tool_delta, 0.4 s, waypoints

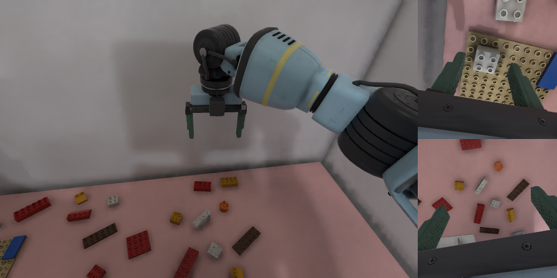R 16 321 417, 0 100 0, 100 0 3, 110. L -676 589 247, 0 100 1, 99 0 16, 58. Base. Camera 634, 0 63 77, 100 0 0

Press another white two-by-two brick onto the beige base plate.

R500500500 L519559472500500493500 B500500500
